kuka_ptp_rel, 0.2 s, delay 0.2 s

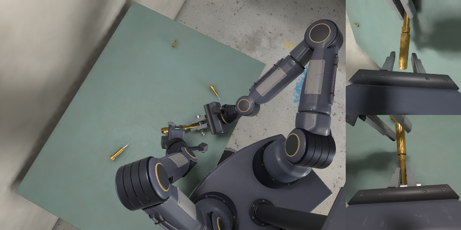R joints 43 68 37 136 -9 -22 90, 350 -13 31, 33 76 -56, 91 -40 -1, 14. L joints -18 38 2 142 28 -35 35, 383 72 77, 56 -21 -80, -59 58 -57, 40. Torso joints 574. Base. Camera 216 189 1212, 18 -14 -97, -61 -79 0

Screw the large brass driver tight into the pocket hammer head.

R: PTP_REL {A1 0.19, A2 0.12, A3 0.04, A4 -0.02, A5 -0.18, A6 0.06, A7 -0.05}
R: GRIP(1.0)
L: PTP_REL {A1 15.64, A2 -2.03, A3 8.72, A4 -3.96, A5 -12.66, A6 14.07, A7 2.24}
